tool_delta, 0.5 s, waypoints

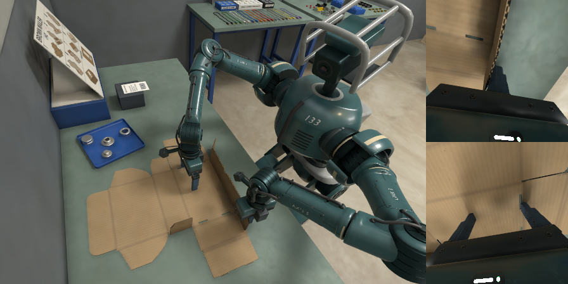R -27 703 520, -1 100 -1, -42 0 91, 100. L 174 694 354, 0 100 1, 93 -1 38, 0. Base. Camera 717, 6 71 70, 100 -9 0

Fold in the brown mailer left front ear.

R498501515501499498500 L539430485500514500501 B500500500
